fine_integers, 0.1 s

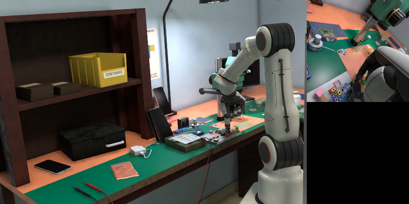R 394 -427 31, -1 -5 -100, 22 -97 5, 0, tips 25 50 155, 26 80 158, 9 63 99, -14 60 88, -31 57 79. Camera -201 1183 560, 52 -83 -22, -86 -51 -8
39402,-42723,3111,30735,3451,-278,0,2485,5034,15537,2580,7981,15757,931,6314,9893,-1440,5959,8757,-3107,5725,7888

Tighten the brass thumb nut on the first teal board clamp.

39450,-42702,3107,30730,3456,-284,662,2477,4573,15540,2488,8365,15746,927,6311,9858,-1447,5953,8737,-3064,5731,7891
